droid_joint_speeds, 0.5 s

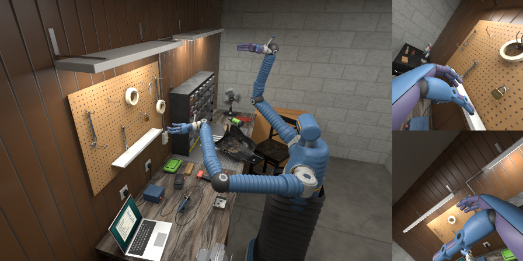R joints 119 32 -26 89 70 -87 107, 490 -198 1114, 35 94 -5, 93 -34 11, 116, tips 15 -27 139, 23 111 142, 6 111 142, -11 112 137. L joints 97 29 -75 93 10 -100 159, 926 160 608, 99 -6 -12, -6 -100 1, 62, tips 15 -3 143, 24 -80 142, 6 -80 142, -9 -32 70. Torso joints 468. Camera 300 1476 1331, 28 -84 -46, -95 -32 1

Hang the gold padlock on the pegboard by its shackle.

done
